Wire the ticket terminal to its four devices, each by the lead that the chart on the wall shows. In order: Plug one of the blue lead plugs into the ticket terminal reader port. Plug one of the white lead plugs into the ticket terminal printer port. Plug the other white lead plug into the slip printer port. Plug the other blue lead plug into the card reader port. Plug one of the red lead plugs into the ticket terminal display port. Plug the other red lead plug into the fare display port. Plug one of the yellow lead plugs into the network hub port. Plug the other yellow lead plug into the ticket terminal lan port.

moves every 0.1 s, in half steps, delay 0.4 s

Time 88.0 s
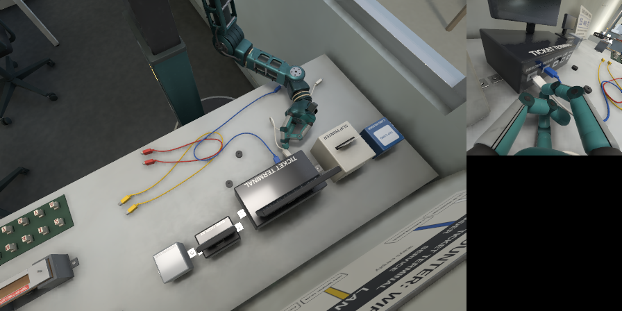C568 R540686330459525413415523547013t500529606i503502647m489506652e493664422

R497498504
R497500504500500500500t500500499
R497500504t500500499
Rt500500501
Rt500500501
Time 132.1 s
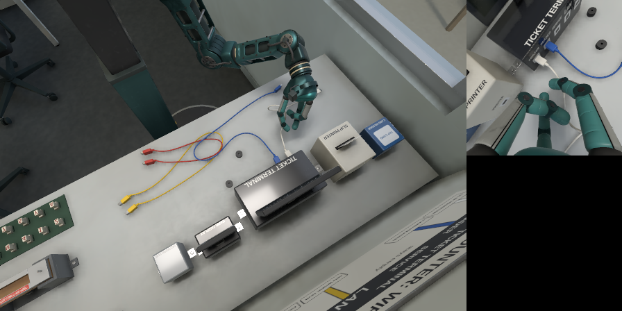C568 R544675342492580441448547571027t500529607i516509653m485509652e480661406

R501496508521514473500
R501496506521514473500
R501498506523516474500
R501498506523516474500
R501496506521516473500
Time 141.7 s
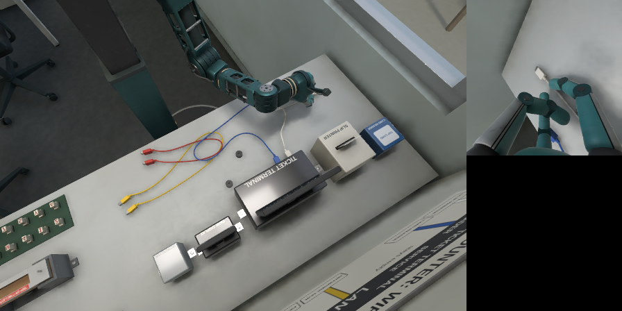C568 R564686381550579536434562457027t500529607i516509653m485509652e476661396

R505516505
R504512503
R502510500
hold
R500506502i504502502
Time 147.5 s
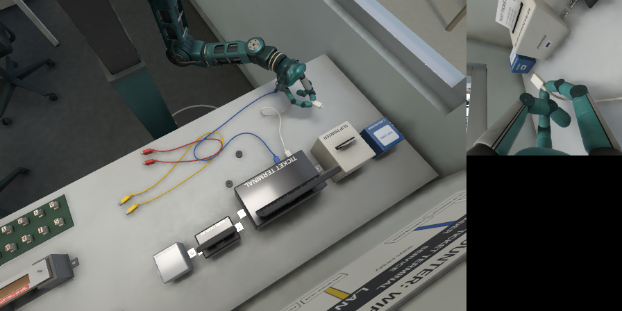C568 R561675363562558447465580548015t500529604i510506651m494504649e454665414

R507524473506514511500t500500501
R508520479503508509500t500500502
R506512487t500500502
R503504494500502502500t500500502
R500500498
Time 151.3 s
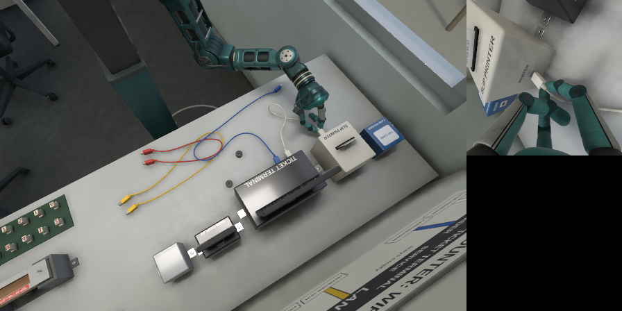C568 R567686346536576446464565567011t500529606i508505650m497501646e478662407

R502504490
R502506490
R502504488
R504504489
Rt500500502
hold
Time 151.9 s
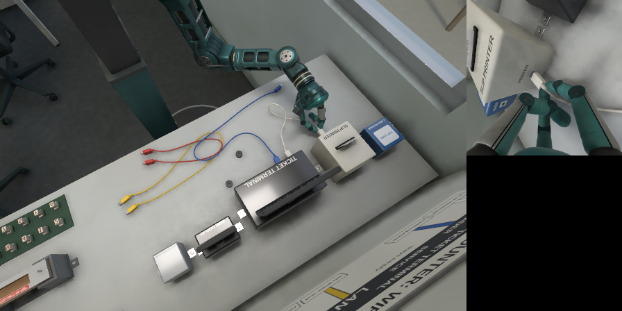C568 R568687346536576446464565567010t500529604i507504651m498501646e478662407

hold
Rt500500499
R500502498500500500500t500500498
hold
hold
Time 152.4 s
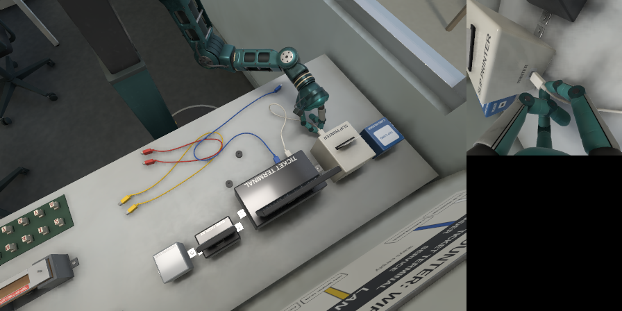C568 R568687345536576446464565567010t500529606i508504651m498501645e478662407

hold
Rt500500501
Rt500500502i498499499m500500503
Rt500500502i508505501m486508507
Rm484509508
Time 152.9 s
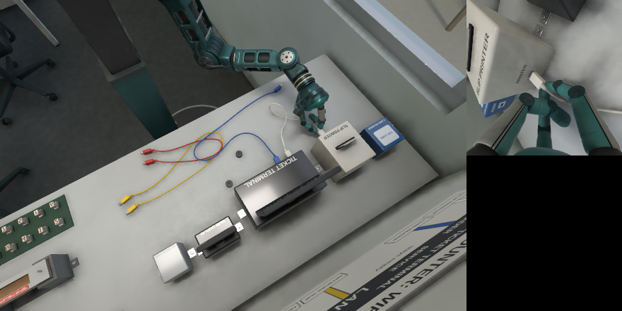C568 R568687346536576446464565567010t500529604i508504651m498501645e478662407

Ri508505501m484509507
Rt500500498i503502501m490506503
Rm498501500
Rm502499498
Rm504498498
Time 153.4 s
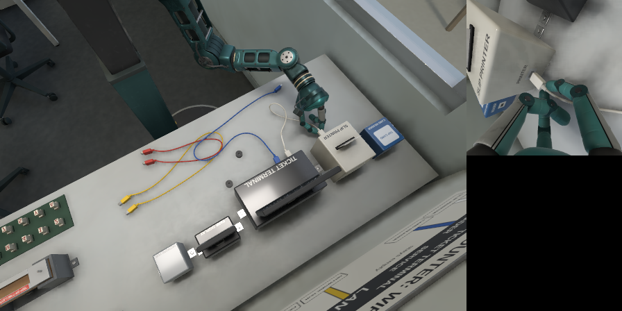C568 R568687345536576446464565567024t500529606i514508652m486508652e478662407

hold
Rt500500501
hold
Rt500500502
hold
hold
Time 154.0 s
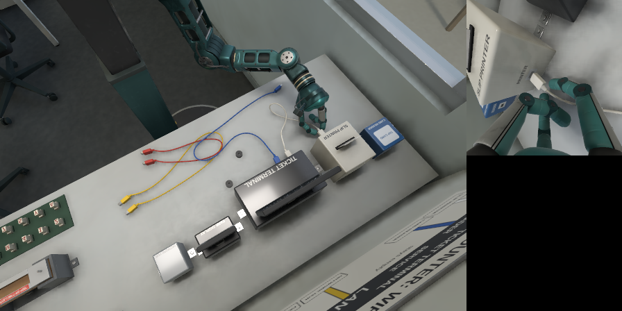C568 R568687345536576446464565567027t500529605i516509652m484509652e478662407

R498496500
R496492499
R494490499
R492490499
R492490499
R494492499
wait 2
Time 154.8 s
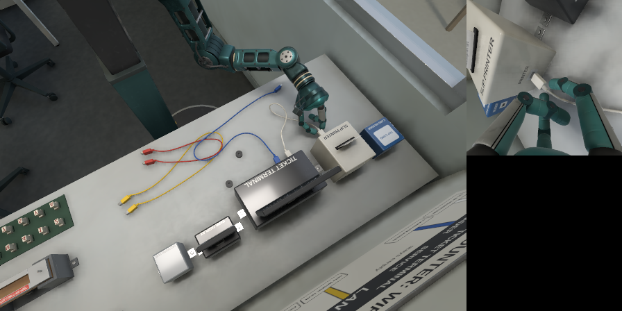C568 R567686345536576446464565567027t500529606i516509652m484509652e477662407

hold
hold
hold
R500498500i489493497m511494497
Ri486492493m514492493
Ri485492492m514492493
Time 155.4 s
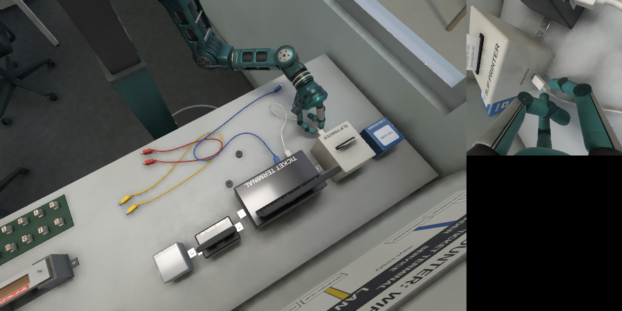C568 R566685345536576446464565567027t500529606i516509652m484509652e477662407

Ri485491490m515492491
Ri484491489m516491489
R500500500
Rt500500498
hold
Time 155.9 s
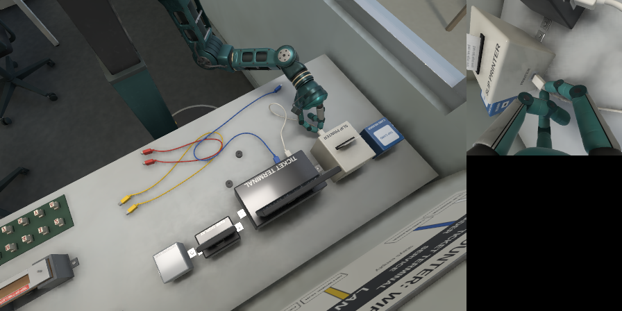C568 R566684345536576446464565567017t500529606i509505650m491505650e477662407

hold
R502500498
R503502494
R503502492
R506500491
R508500487
R509500485
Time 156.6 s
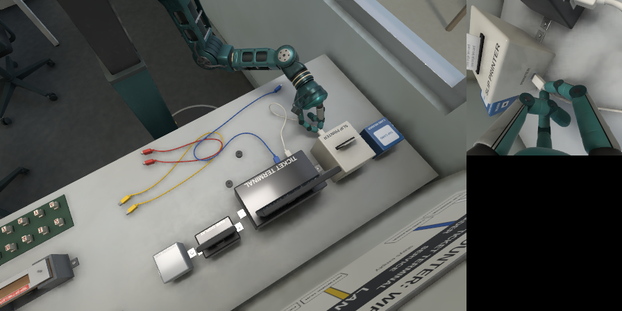C568 R566685345536576446464565567016t500529604i508505650m491505650e477662407

R509500485
R509498485
hold
hold
hold
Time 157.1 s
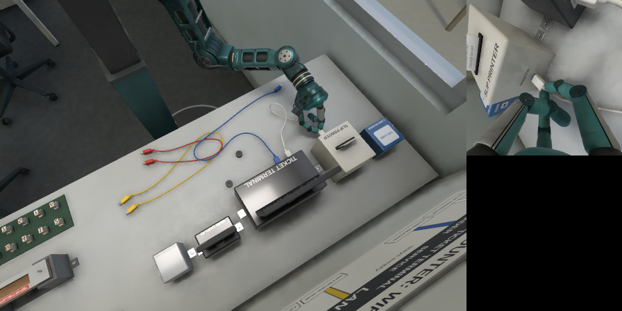C568 R566685344536576446464564567016t500529605i509505650m491505650e478662406

hold
R503498494
R501500496
R500500500
R498500502
hold
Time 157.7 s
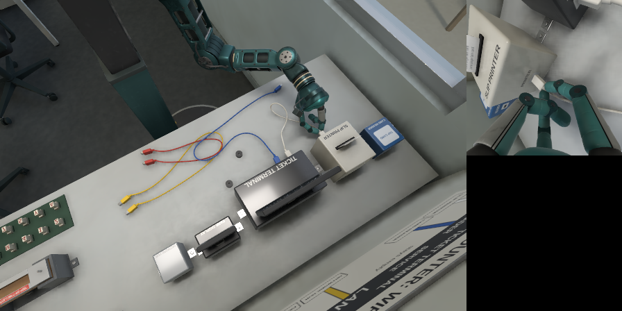C568 R567685344535577446464564567016t500529604i509505650m491505650e478662406

hold
hold
Rt500500499i508504499m492504499
hold
R500500502t500500501
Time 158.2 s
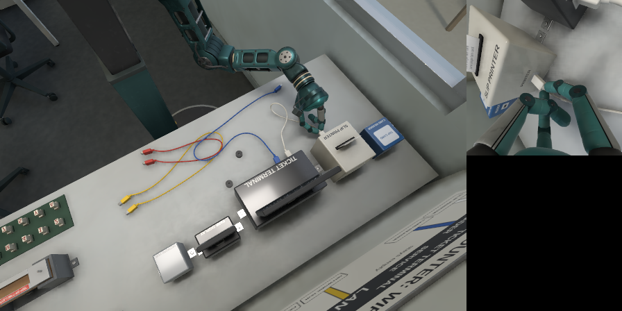C568 R567685344536576446464565567016t500529604i508505650m491505650e477662407

Ri508505501m492505501
Rt500500502i503502502m498501502
Rt500500502i500500503m500500503
Rm503499502
Rm502499502
Rm502499501
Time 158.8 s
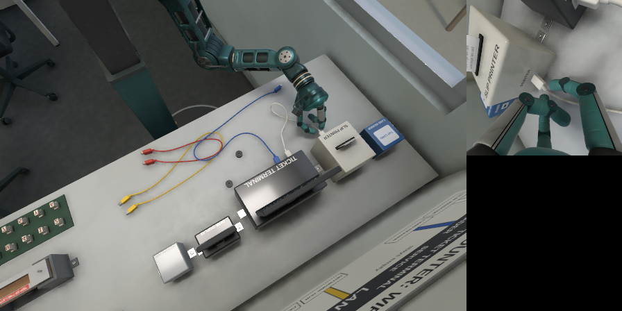C568 R567685344536576446464565567031t500529605i518510650m482511650e477662407

hold
hold
R495486505
R492472513
R487462518497498493500
R480460521496494489500
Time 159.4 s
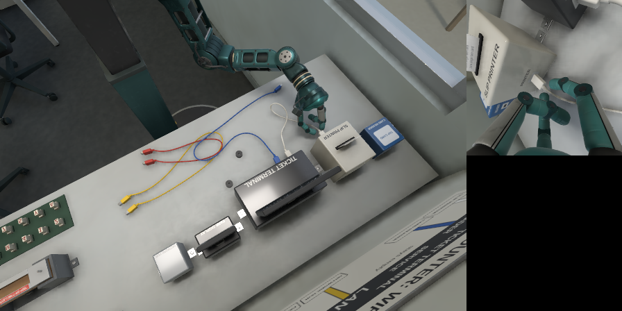C568 R567685344536576446464565567027t500529607i516509652m484509653e477662407

R475464524491488484500
R471470523487482481500
R469478523483476483500
R469482523483474483500
R469486523482472485500
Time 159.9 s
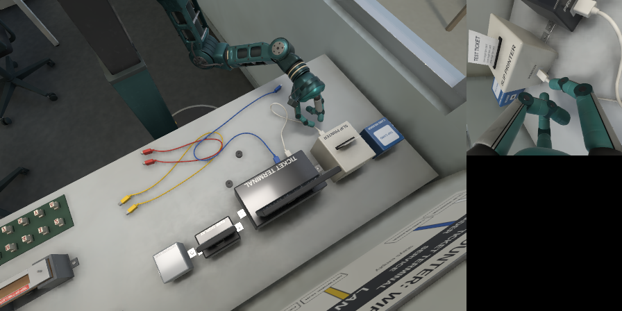C568 R563676349544571445466570563027t500530607i516509652m485509653e470664409

R469488523482472487500
R468490523484470487500
R468492523486468489500
R465496524485468491500
R465496524487468492500
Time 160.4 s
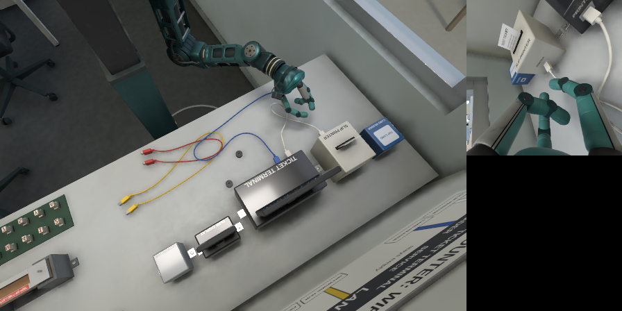C568 R555670356566555449464583542027t500529607i516509652m485509653e450665416

R465496524487466494500
R465498524489466496500
R467502527490464498500
R469504527492464501500
R469506525491464505500
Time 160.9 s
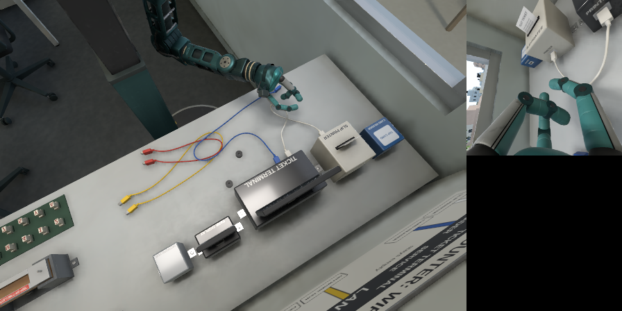C568 R546669362583543465462590520027t500529607i516509652m485509653e439663426

R471508523490466508500
R476508520492466511500
R478508519492466513500
R481508517491466515500
R483508515491466515500
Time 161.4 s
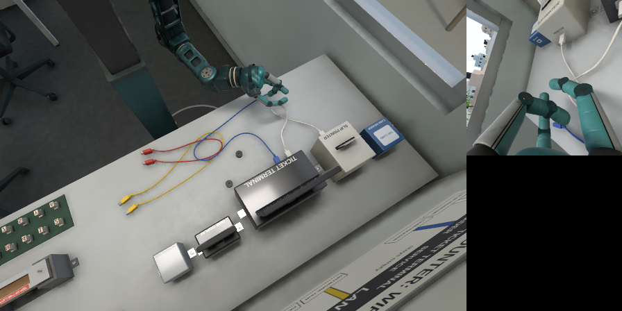C568 R537670370590543489456590499027t500530607i516509652m485509653e444662433

R485510514491468515500
R485510514491468517500
R487510514493468517500
R490510512493468517500
R490514512493468517500
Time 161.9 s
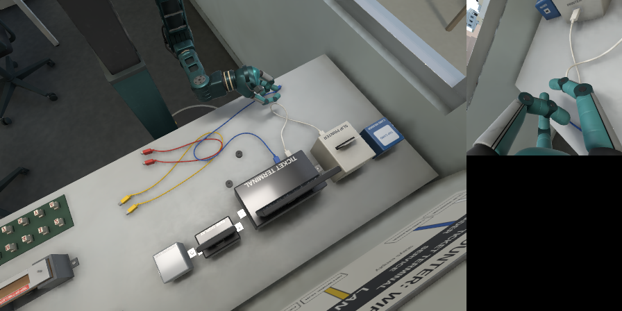C568 R532673375583554512449583477027t500530607i516509652m485509653e451664425

R491516515497468518500
R493522517501470518500
R495528517505474517500
R500530514510484512500
R502526511511492508500
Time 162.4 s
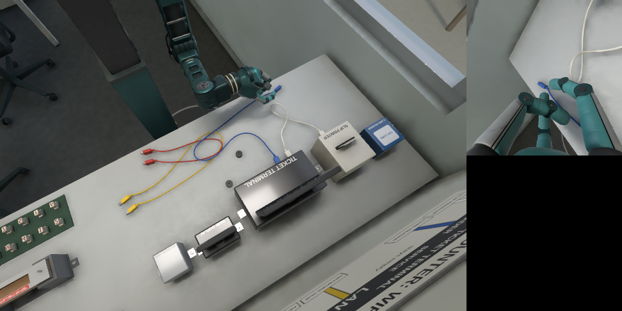C568 R528677380567568531446573457027t500529607i516509652m485509653e455665414

R503516507508496503500
R502508502504498503500
hold
hold
hold
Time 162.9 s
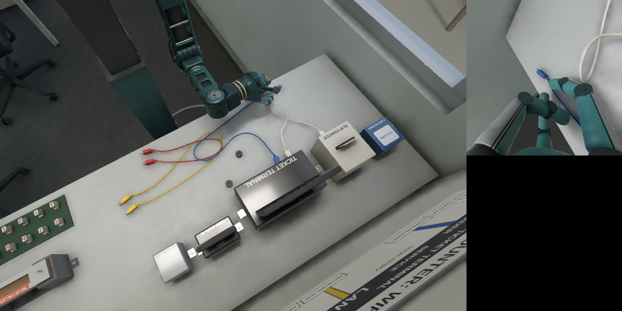C568 R527684383555571544446570454027t500529607i516509652m485509653e458665409

R511512508502496498500
R522526514502492498500
R525528517500492500500
R522524516500492500500
R516520513
R511516508
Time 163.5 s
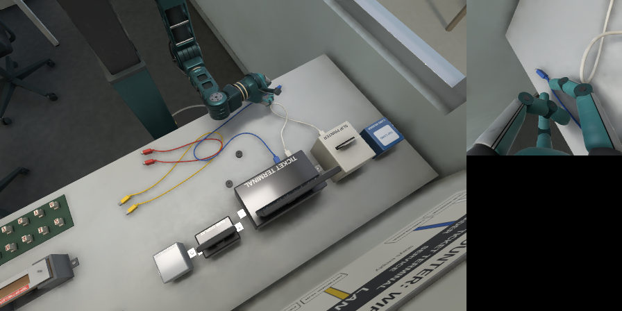C568 R529686385554570547447571454027t500530607i516509652m485509653e458665408

R505514505
R502512502
hold
Ri500500501
Ri500500502m497501501
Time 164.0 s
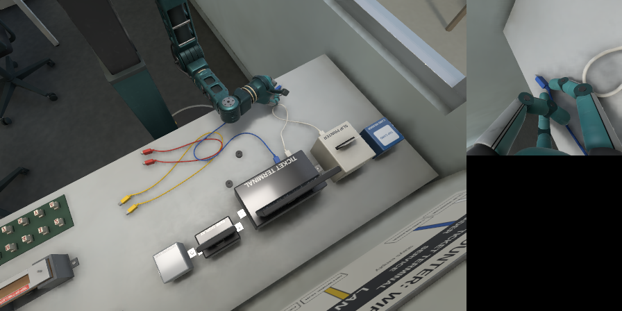C568 R533692388551570549449571452027t500529607i516509652m485509653e459665407

R500504500i501501503m496502501
Ri492495500m505497501
Ri485491492m515492493
Ri487492492m514492493
Ri489494493
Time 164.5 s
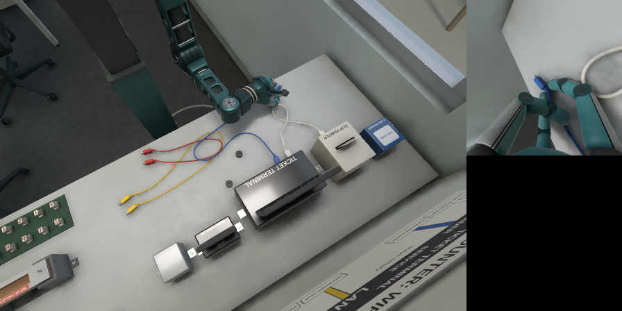C568 R534692388552570549449571452025t500529607i514508652m486508652e459665407

Ri490495494m509495495
R500500500i490495494
Rt500500498
Rt500500497
hold
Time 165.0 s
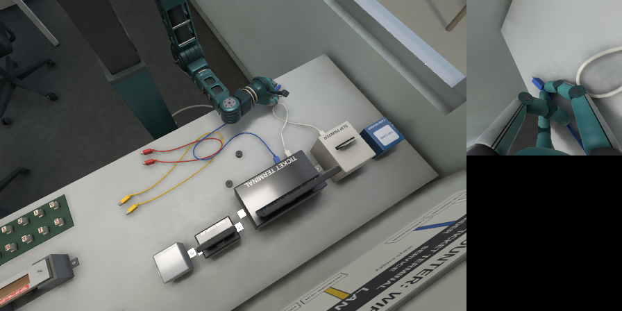C568 R534693388551570549449571452017t500529607i508505651m490506651e459665407

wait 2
R500504500
R500506500
R500506500t500500502
Rt500500503
R500494500
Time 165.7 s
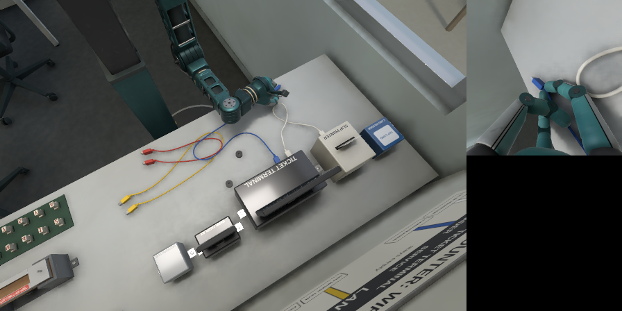C568 R534693388551570549449571452017t500529604i508505651m490506651e459665407

R500484500t500500499
R502474500t500499497
R500474500
R500482500t500500499
hold
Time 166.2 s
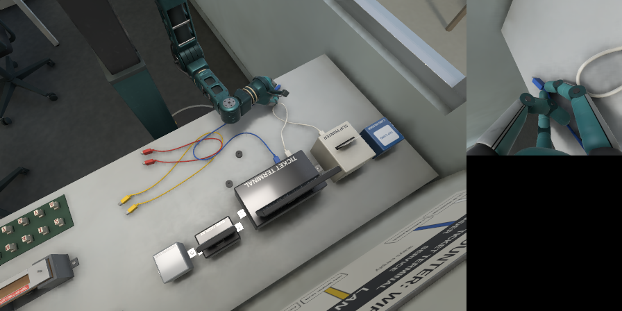C568 R534692388551570549449571452017t500529606i508505651m490506651e459665407

Rt500500501
Rt500500502
hold
hold
Rt500501501i497498500m508496497
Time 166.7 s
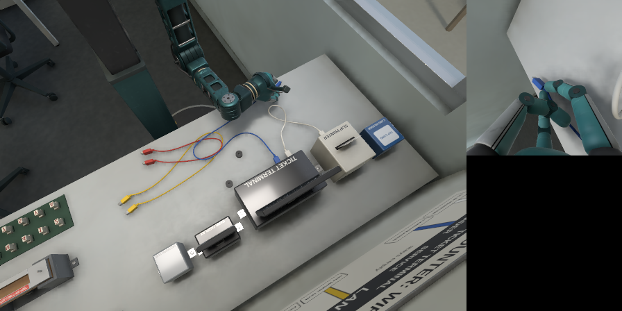C568 R534688388551570549449571452017t500529604i508505651m490506651e459665407

Rt500500498i494497500m516491489
Ri492495499
Ri491495498
Ri487492494
Ri485491492m511494492
Rt500500501
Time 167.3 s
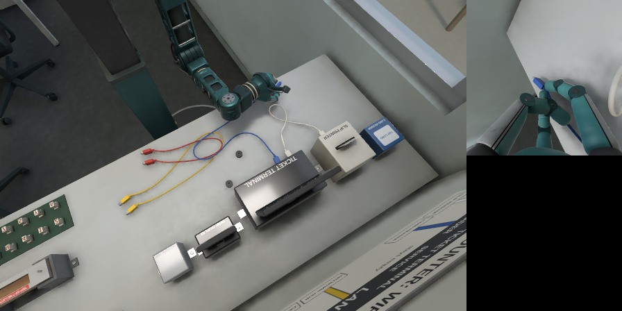C568 R534688388551570549449571452017t500529605i510506654m492504650e459665407

hold
hold
R500486500498500500500
R500470500496500497500
R500462500493504493500
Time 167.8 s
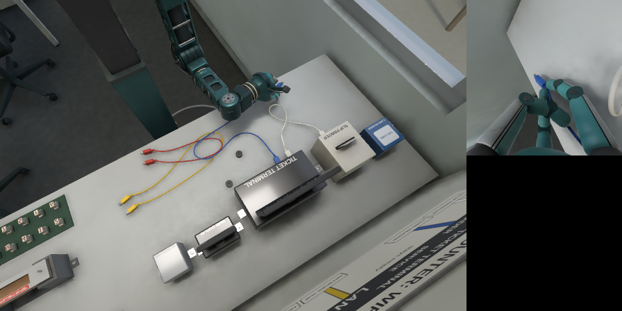C568 R534688388551570549449571452015t500529604i511506655m495503648e459665407

R500460498490510488500
R501460494492520486500
R501466492500528488500
R503474492506532489500
R503478492510532490500
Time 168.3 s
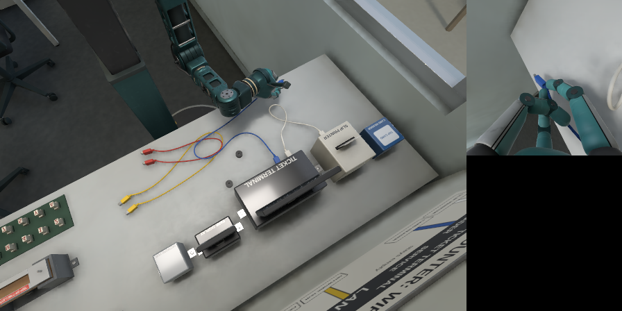C568 R534682388555570545450571450015t500529605i511506655m495503648e458665409

R504482491514532490500
R504484491516532491500
R503486492516532491500
R503486492516532491500
R506488491518530491500
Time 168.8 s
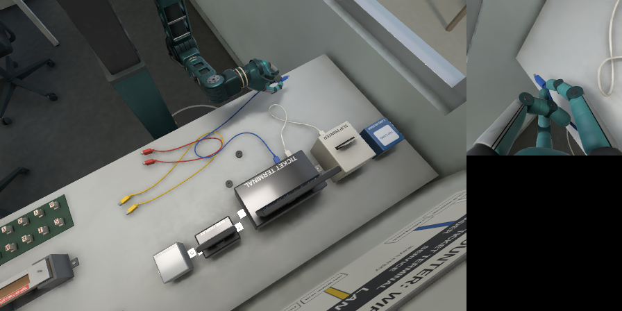C568 R535673385572563530446577466015t500529605i511506655m495503648e452665419

R506488489518530491500
R506490489518530491500
R506490489520530491500
R506490489520528491500
R506490487520528491500
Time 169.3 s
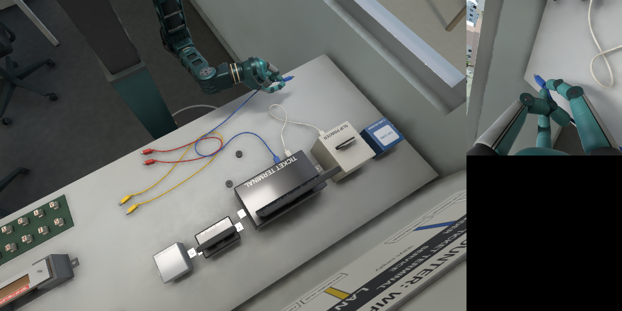C568 R537669382583553517447585495015t500529605i511506655m495503648e446663429

R506490487522530492500
R507490485522530492500
R507492485520528491500
R509492483522528492500
R509494483523528494500
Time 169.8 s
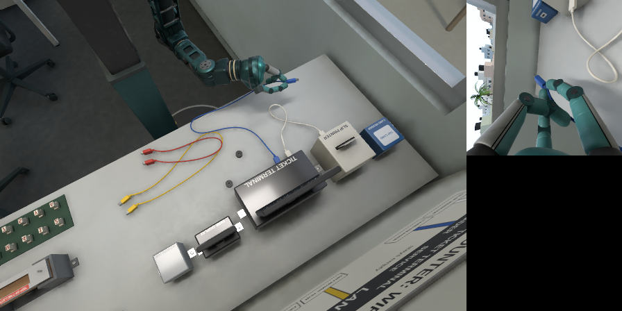C568 R539666379590544502457587524015t500529605i511506655m495503648e439661435

R509494483521528494500
R509494481522528492500
R509494481522528492500
R509494481522528492500
R509496481522528492500
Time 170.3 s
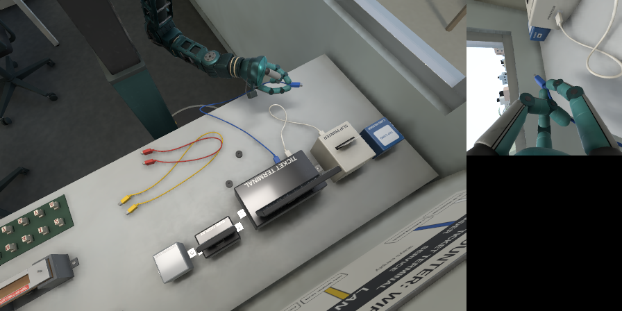C568 R541664374591539487472581552015t500529605i511506655m495503648e432660432

R509500481522528492500
R511500482522528492500
R509502481521528494500
R509504481519526493500
R509510483517522497500
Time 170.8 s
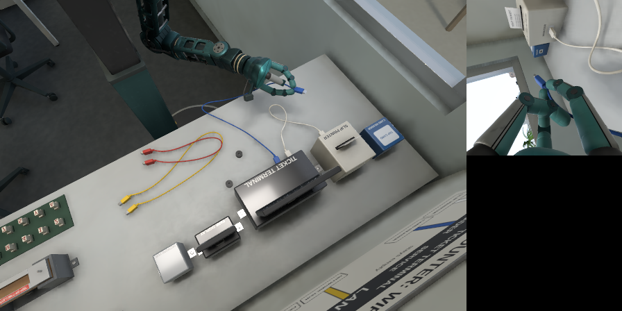C568 R543663369589536472494569572015t500529605i511506655m495503648e431661423

R509512485512516500500
R506508491506510501500
hold
R500500500
R500500500
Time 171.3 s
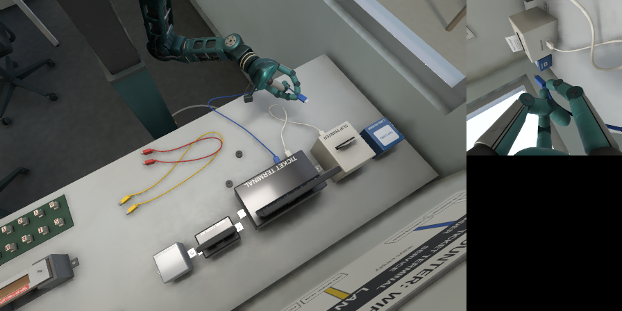C568 R546664364583538459516555582015t500529605i511506655m495503648e438664418

B501500500
B508500500
B521500500
B536500500
B548500500
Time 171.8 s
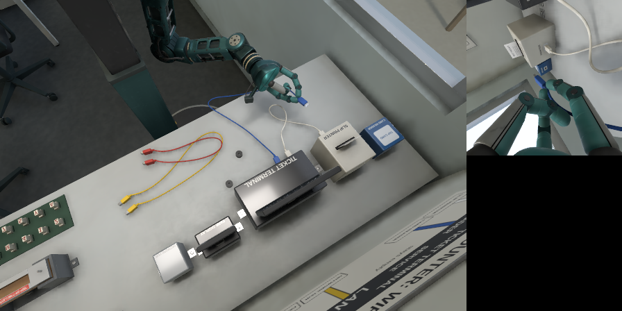C568 R546665363582538457518554582015t500529605i511506655m495503648e439664418

B556500500
B558500500
B556500500
B548500500
B538500500
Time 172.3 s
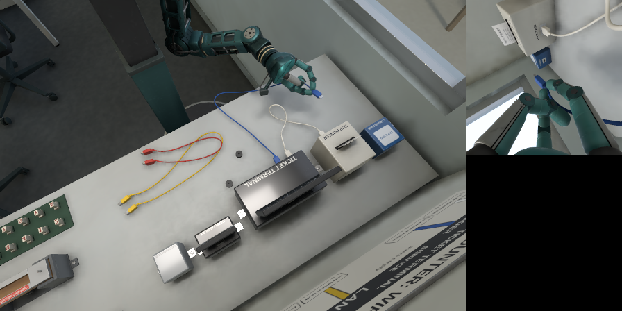C568 R564665373582539457518554582015t500529605i511506655m495503648e457664428

B524500500
B510500500
hold
hold
hold
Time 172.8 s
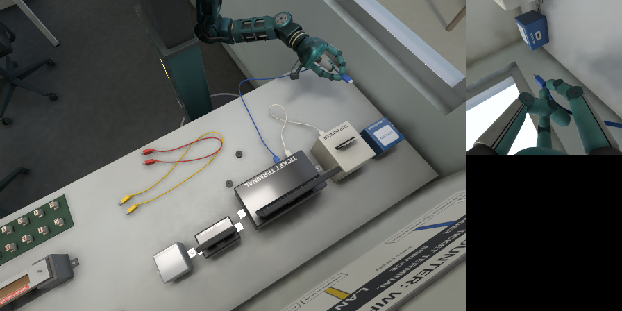C568 R585666385581539457518554582015t500529605i511506655m495503648e477664439

hold
hold
hold
hold
hold
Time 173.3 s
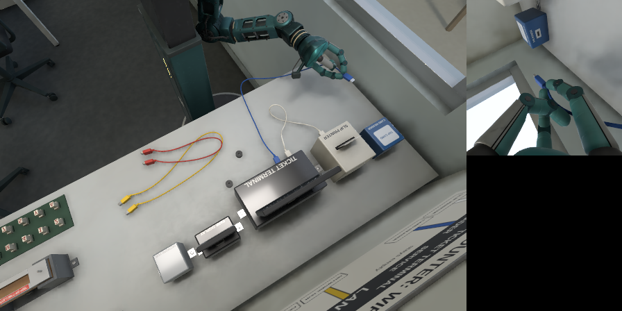C568 R584665384582538457518554582015t500529605i511506655m495503648e477664439

hold
hold
R508512487
R515524470502502502500
R524536456503504507500
